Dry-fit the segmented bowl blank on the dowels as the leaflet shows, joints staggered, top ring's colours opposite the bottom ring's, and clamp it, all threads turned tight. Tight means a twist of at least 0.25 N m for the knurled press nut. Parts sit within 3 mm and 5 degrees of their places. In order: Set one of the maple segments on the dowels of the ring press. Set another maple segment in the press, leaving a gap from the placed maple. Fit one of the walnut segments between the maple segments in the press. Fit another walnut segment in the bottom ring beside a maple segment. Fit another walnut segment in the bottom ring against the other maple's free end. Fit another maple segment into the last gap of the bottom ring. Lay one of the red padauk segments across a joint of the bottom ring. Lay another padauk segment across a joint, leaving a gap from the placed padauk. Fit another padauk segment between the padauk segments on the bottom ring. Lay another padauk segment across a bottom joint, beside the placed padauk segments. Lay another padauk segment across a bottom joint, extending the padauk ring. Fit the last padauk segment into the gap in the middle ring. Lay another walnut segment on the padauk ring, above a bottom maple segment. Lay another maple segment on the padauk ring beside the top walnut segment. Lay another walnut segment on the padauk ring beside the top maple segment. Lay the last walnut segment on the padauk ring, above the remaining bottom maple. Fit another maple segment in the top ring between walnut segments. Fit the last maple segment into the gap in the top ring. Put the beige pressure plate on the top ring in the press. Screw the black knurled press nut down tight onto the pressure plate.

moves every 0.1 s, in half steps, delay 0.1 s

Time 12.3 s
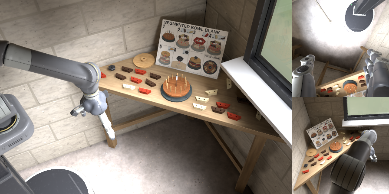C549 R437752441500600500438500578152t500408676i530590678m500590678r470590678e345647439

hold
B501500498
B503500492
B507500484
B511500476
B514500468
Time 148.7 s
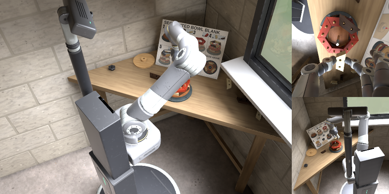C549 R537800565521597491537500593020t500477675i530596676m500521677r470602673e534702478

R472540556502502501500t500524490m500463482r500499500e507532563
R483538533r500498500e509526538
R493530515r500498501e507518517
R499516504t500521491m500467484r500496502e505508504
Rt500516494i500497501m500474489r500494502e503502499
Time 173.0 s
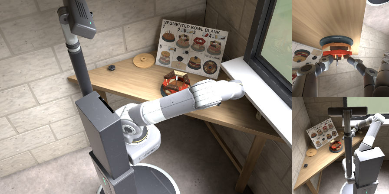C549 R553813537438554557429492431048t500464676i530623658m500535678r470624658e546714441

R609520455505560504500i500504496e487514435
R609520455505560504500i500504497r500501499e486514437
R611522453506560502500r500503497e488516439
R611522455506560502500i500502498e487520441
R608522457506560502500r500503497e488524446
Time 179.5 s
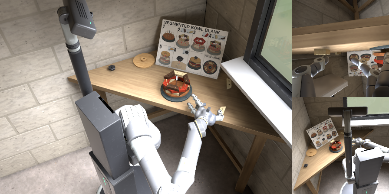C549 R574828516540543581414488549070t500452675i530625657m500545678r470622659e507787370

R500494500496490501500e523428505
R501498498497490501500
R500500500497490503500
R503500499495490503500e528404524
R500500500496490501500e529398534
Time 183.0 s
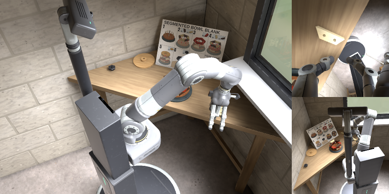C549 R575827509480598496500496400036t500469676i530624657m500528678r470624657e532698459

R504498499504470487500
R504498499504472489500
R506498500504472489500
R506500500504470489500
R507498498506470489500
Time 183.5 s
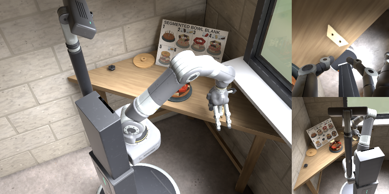C549 R576827509493600495530497405036t500469676i530624657m500528678r470624657e527694459

R509498499507468490500e490492480
R511498499508464488500e491494476
R513498498511460487500
R515496498512454487500
R517496499514452488500
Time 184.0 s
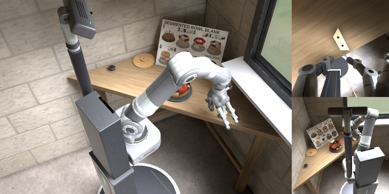C549 R580827508505600502560498420036t500469676i530625657m500528678r470624657e524692454

R519498500516454488500
R517498499515458492500
R513498498512468495500e509516451
R509498499508480496500e508514463
R504500499505490497500e504506480
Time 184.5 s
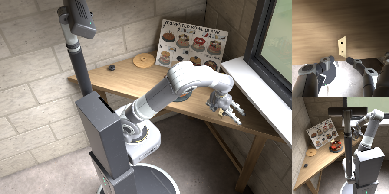C549 R584826508510598518587500451036t500469676i530625657m500528678r470624657e525694442

hold
hold
R498500499
hold
hold
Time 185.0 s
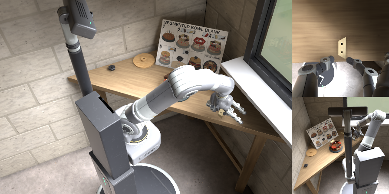C549 R584826509510597520589500455036t500469676i530625657m500528678r470624657e525695440

hold
R502484501
R505472506
R514486517500496500500
R521506526499492502500
R517518518
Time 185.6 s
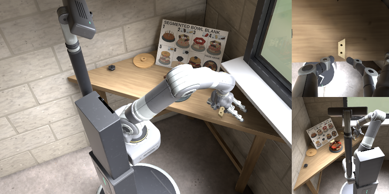C549 R586822510510597520590500456036t500469676i530625657m500528678r470624657e524694440

R506520506500498500500
hold
hold
R500500500
hold
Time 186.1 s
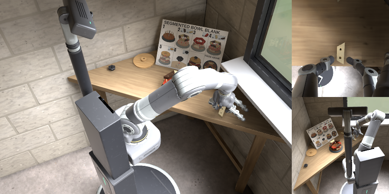C549 R588826512509597520591500458036t500469676i530625657m500528678r470624657e529697442

hold
R502514501
R502526501e517514499
R502532501e519516500
R500532500t500505500m500496500e517514505
R497524501m500495500e513510506
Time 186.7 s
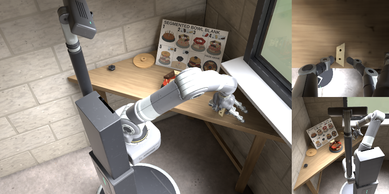C549 R588830512509597520591500458036t500469676i530625657m500528678r470624657e532700442

R500516500t500505500m500495500
Rt500505500m500495500
R501506498t500505500m500495500
Rt500501500m500498500
Rt500512496i500497503m500483494r500497503
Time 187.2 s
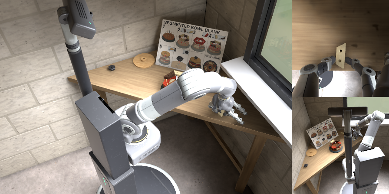C549 R588834513509597521591501458025t500474676i530625657m500522678r470624657e534701442

R501504498t500522491i500493506m500469485r500493506
R497486501t500528487i500493506m500462479r500493506
R489464507499502497500t500526489i500492506m500464481r500492506
R466452523499508497500t500521492i500492506m500470486r500492506
R439454540500516500500t500515495i500492506m500477491r500492506
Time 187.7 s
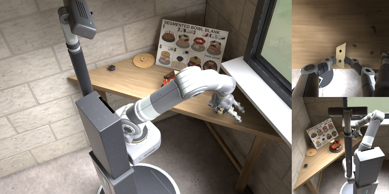C549 R586829514510597520590500456020t500476675i530616664m500520677r470616664e531699443

R425460552500520500500t500513496i500492505m500481493r500492505e441454542
R417464556500522500500t500516494i500492505m500476490r500492505e439458546
R412466558500522500500t500519493i500492505m500473488r500492505
R412468558499522502500t500521492i500492505m500470486r500492505
R414468559499520502500t500523491i500492505m500467484r500492504
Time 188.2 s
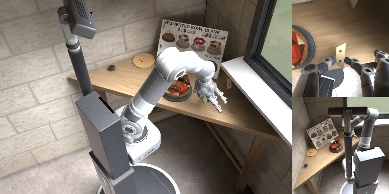C549 R564818529514597518579499439021t500476675i530605672m500520678r470604672e514686455

R417468558500520500500t500525489i500494503m500464481
R417468556500520500500t500524490m500465482e442480530
R421470553501520503500t500523491r500496501
R431478545501518503500i500498500m500466483
R442486538500514500500
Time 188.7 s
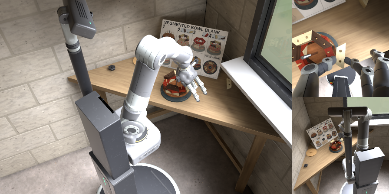C549 R542810544517597515565500424020t500477675i530597676m500520678r470595676e496679465

R459498529500510500500
R478506516t500522491i500499501m500467484
R492508506501502503500t500521491
Rt500519492m500470486
Rt500514495i500497501m500478491r500498501
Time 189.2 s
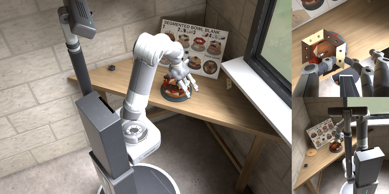C549 R534810549518597514560500420020t500477675i530595676m500520678r470594676e493679469

Rt500509497i500497501m500485494
Ri500499500r500499501
Rm500484494r500501500
Rt500510497m500483494
Ri500501499m500482493
hold
R500502500499498496500i500501500
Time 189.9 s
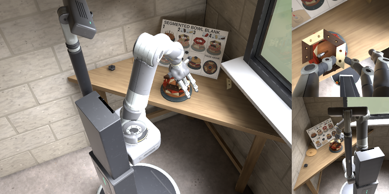C549 R534810549518597514560500420022t500476675i530593677m500521678r470594677e493679469

R499504502501496492500
R498510499
R498516499
R500520500
R501518498t500509497m500485495
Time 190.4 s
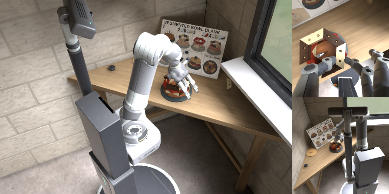C549 R534812549521597514561498421022t500476675i530594677m500521678r470594677e494679470

R500514500t500508498m500488496
R500508500t500506498m500490496
R501504498t500505499m500491497
Ri500501500r500501500
Rt500506498m500490497
Rt500507498m500489497
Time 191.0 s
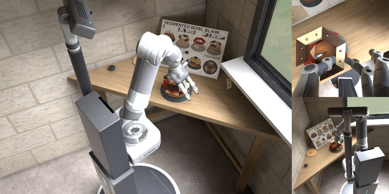C549 R534815549521597514561498421022t500475676i530595676m500521678r470595676e496680471

Rt500506498m500491497
Rt500502499m500497499
R500500500t500499500m500501500
R500498500t500498500m500502500
R502494501t500497500m500503500
R506478500501504498500t500495500m500504500
R516466503499506496500i500514492m500505500r500514492
R543470511497516491500i500517490r500517491
R573482521494526486500i500517490r500517490e541516523
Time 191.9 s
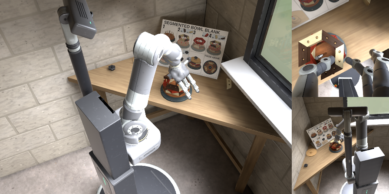C549 R535811549523596514559497420032t500471676i530597676m500526678r470597675e493679470

R588500526491530482500i500516489r500516489e563526541
R591512524490532480500t500504500i500514489m500496500r500514488e567534559
R592528527488536477500m500497500r500511491e571546575
R596540528486538477500t500508498i500503497m500489497r500503497e572560590
R602550530483538476500t500503500i500502498m500498500r500503498e568574603
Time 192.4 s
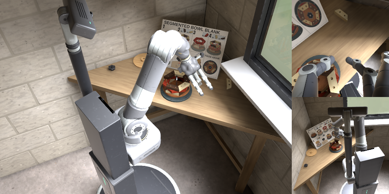C549 R559811555539592497532483407031t500472676i530622659m500526678r470622659e509687483

R604552531480538477500t500504500m500496500e560588609
R600548529481536479500t500503501m500499502e548596605
R598540527481534481500t500504501i500501499m500497501e538600598
R591528523482530484500t500505499i500500501m500493498r500499501e529598587
R582518520483528486500t500502500i500501500m500498500e521596574
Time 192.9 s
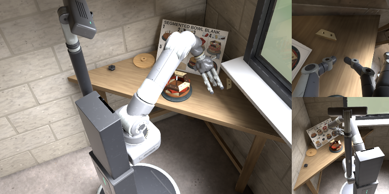C549 R587823562548581465494463407020t500477676i530624657m500520678r470625657e525711511

R573508515487524489500t500508497i500498502m500489496r500498501
R563502512488518492500t500500501i500500499m500501501r500500499
R548498507491512495500m500502501r500501499
R530498505495508496500t500497501i500505496
R514498502i500503497
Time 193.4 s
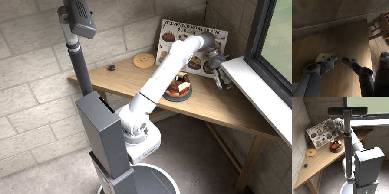C549 R605825566544572446472453416011t500481676i530620661m500515677r470624657e529735526

R504500501
Ri500504496
Ri500503497
R500500500i500503497
Ri500503497
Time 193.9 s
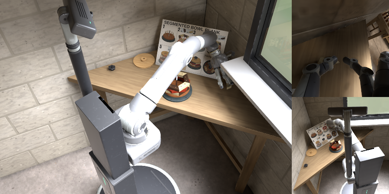C549 R607825566544571444470453417015t500480676i530619662m500518678r470625657e529737527

Ri500503497
Ri500503497
Ri500503497
R500506500
R500512500
R500514500
R500510500i500506495
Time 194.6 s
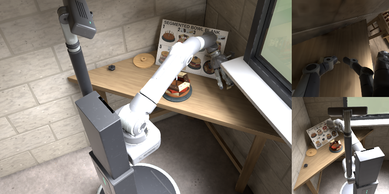C549 R607827566544571444470453417015t500480676i530616665m500518678r470625657e529738527

R500508500
R500506500
R497506497i500505496
R491504495t500499501i500505496
R480504491i500505496
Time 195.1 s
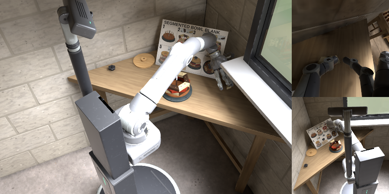C549 R607828566544570445470453417013t500481675i530620662m500518678r470625657e529739528

R473502487t500498501i500504496
R464502482
R456502480i500503497
R450502478t500497501e492466485
R446502477
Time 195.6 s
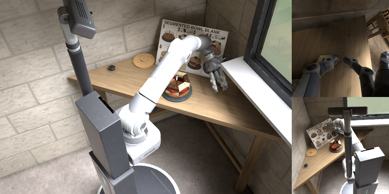C549 R598828562545571445470454417013t500481675i530621660m500518678r470625657e527731525

R445502476
R445502476497502501500
R446504477t500497501
R452504479
R458504480
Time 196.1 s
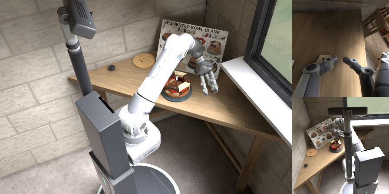C549 R584828556545570445470453417014t500480676i530622659m500518678r470625657e523721521

R466504483
R473504487
R482504492
R491504495
hold
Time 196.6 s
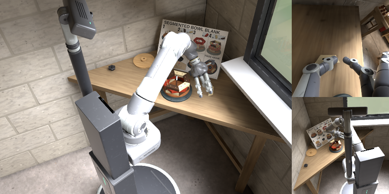C549 R577828553545570444470453417014t500480676i530622659m500518678r470625657e520716520

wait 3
R498502499
Re508502496
R498500499
R499496497t500497501
R497486497501504503500
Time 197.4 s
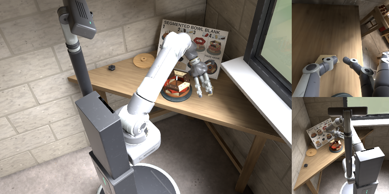C549 R576828553544570444470453417015t500479676i530622659m500518678r470625657e521716519

R491476495506508506500t500499501
R480482490512514510500t500501500
R471492485516522516500t500502499
R473498487517526518500
R477500486518524516500t500498499m500505500
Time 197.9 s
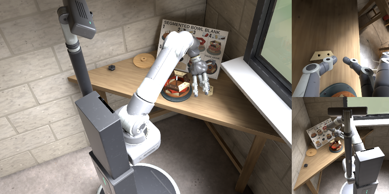C549 R571824550530579446463458417016t500479676i530622659m500518678r470625657e522712513

R481500488518524516500t500488500m500513500
R485500489518524516500
R492502491518526516500
R496502492520526517500
R500502494522526515500
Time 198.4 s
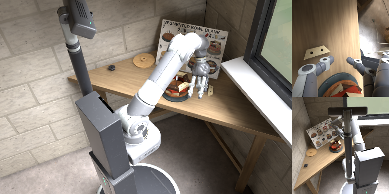C549 R566825548506590457449465421038t500468676i530622659m500530678r470625657e527708504

R502502492522528515500e529496448
R504502493522528515500e530498446
R507502492524528516500e519494454
R509502492527530515500e506486462
R510504495527532513500e498484468
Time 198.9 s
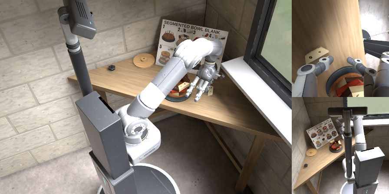C549 R566826546484596478434473430040t500467676i530622659m500530678r470625657e533707491

R512504495527532513500e497484470
R513504493530532512500e497484470
R516502495529530509500e494484473
R516502495527528508500e495488477
R517504499527526507500e496490478
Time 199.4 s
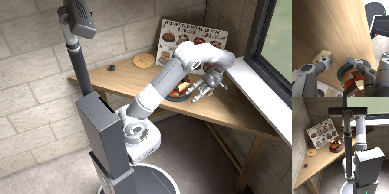C549 R569826546473596510417482447040t500467676i530622659m500530678r470625657e532702483

R518504497525524506500e502492475
R518502497523524505500
R519502500522522503500
R521500500522520503500
R519500500520520502500
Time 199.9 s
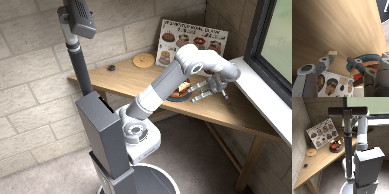C549 R574827547474589537408488463040t500467676i530622659m500530678r470625657e533701476

R518502502520520502500
R518502504518518502500
R516500501517516499500
R515500500515514498500
R510500501511510499500
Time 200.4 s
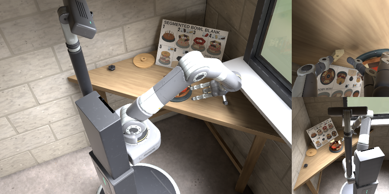C549 R580827548481581555403492478040t500467676i530622659m500530678r470625657e536702467

R506500500506506500500
R501500503504502501500
hold
hold
hold
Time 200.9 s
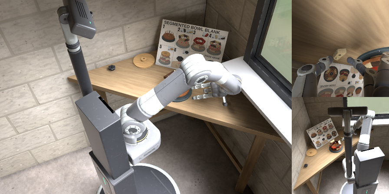C549 R581827548483579559402492481040t500467676i530622659m500530678r470625657e538703464

hold
R498512506500502500500
R494522513
R493528517
R495526517501502498500
R496522511
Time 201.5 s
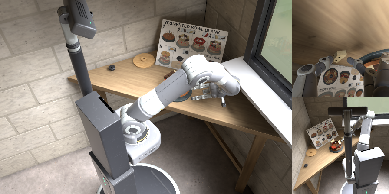C549 R580831551483579559402492482040t500467676i530622659m500530678r470625657e540705465

R496514507
hold
hold
Rt500508500i500502498m500492500
Rt500502499m500496499
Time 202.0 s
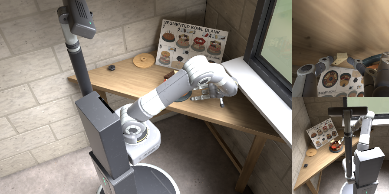C549 R579833552485579560402494483040t500468676i530622659m500530678r470625657e541706465

Rt500512497i500499500m500483495r500496504
Rt500523492i500497503m500469487r500493506
Rt500529488i500494505m500461480r500493506
Rt500526489i500494505m500466483r500492506
Rt500527489i500493505m500465483r500492506
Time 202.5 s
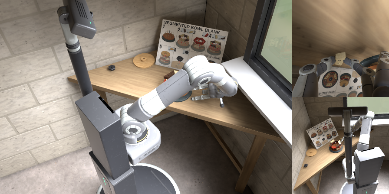C549 R579834552485579560402494483021t500475674i530618663m500519675r470619662e541707465

Ri500494505r500492506
Ri500495503r500492505
Ri500495503m500464482r500492505
Ri500498501r500492505
R497492497499498502500i500501499r500492505
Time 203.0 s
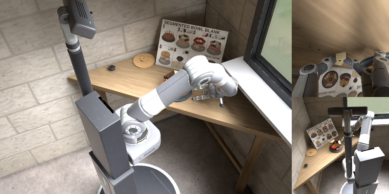C549 R579834553484579560402493483020t500476674i530607671m500520675r470607670e541707466

R494476492
R483454482502496501500t500523491m500466484e471472480
R465438472501494503500t500518494i500503498m500474489r500497501e458460472
R450432472501492503500t500513496i500503498m500482494r500497501e446450477
R437434480501494503500t500515495i500504497m500479492e436446484
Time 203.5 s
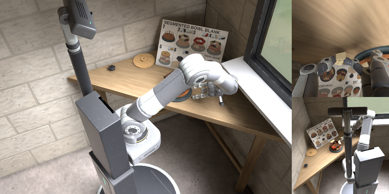C549 R575825549482578560402492480021t500476675i530602674m500520676r470599675e535701462

R424436489501496503500t500518493i500505497m500475489r500498501e425448491
R413438496501496503500t500521491i500506496m500470486r500498501
R407442502t500523490m500466483
R403448507502498501500t500526489i500505497m500463481r500499500
R400456510
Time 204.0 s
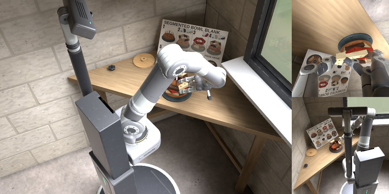C549 R554807546479577560403492477021t500476675i530603673m500520676r470596676e512685460

R399466514t500527488m500462480
R402484519r500499500
R404506524500498500500
R416524526498500499500
R433536525498500499500
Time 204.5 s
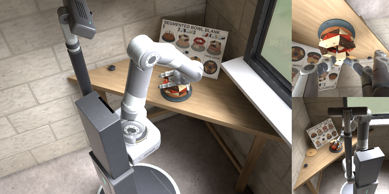C549 R526801550480577560403493476020t500476675i530608671m500520676r470594676e487677464

R454538521498500499500
R470528516
R483516507
R493506502t500525490m500465483
Rt500519493i500498501m500472488r500497501
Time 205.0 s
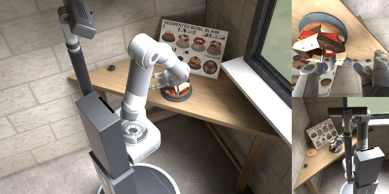C549 R514809555480578559403493477020t500476675i530608671m500520676r470594676e490678466

Rt500514496i500497502m500480493r500495502
Rt500511497i500499501m500484495r500497501
Rt500512496i500499500r500501500
Ri500501499m500483494r500503499
hold
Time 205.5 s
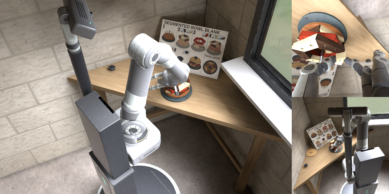C549 R514809555480578559403493477022t500476675i530605672m500521677r470591678e490678466

hold
R499500502
R499502502502500501500
R499510502
R500518500
R498520499
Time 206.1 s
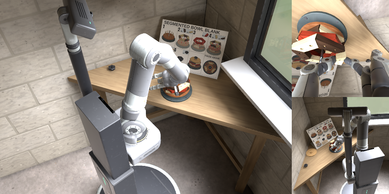C549 R514810556480578560403493477022t500476675i530602674m500521677r470593677e492678466

R498518499i500506496m500482493r500501499e528508496
R498514499t500513495m500480492
R498510499t500514495m500478491
Rt500513496i500505497m500481493
Rt500509497i500504497m500487495r500499501
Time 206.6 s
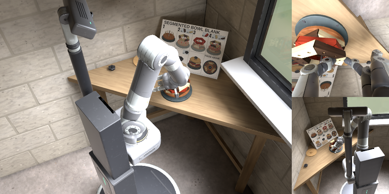C549 R514815556480578560403493477021t500476675i530603674m500520677r470594676e498680466

Rt500510497i500504497m500485495r500500501
Rt500512496i500503498m500483493
Rt500510497m500486495
Rt500503499i500503498m500495498
R498498499t500499500i500501499m500501500
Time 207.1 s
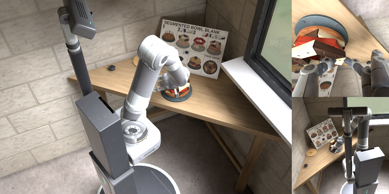C549 R514815556480578560403493477022t500476675i530603673m500520677r470594677e498680466

Rt500498500m500502500r500500499
R497492501t500497500i500502499m500503500
R499474502t500497500m500504500
R495460509498496499500t500497500i500507496m500504500r500504498
R484466537492486498500t500498500i500509494r500510495
